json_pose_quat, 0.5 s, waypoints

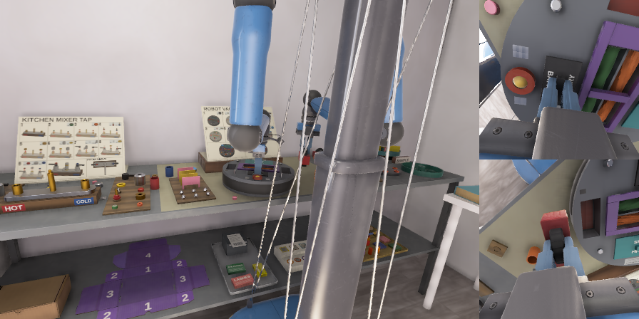R 289 -139 170, 3 1 -100, 42 91 2, 17. L 308 72 86, 0 0 -100, 91 -42 0, 11. Base. Camera -622 489 422, 91 -32 -28, -32 -95 4
{"right": {"position": [0.289, -0.139, 0.170], "rotation": [0.014, 0.215, 0.977, 0.007], "gripper": 0.017}, "left": {"position": [0.308, 0.072, 0.086], "rotation": [0.002, 0.844, 0.537, 0.001], "gripper": 0.011}, "base": [0.000, 0.000, 0.000]}

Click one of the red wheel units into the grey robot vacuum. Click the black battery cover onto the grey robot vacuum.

{"right": {"position": [0.291, -0.140, 0.169], "rotation": [0.013, 0.215, 0.977, 0.007], "gripper": 0.008}, "left": {"position": [0.308, 0.072, 0.083], "rotation": [0.001, 0.844, 0.537, -0.001], "gripper": 0.000}}
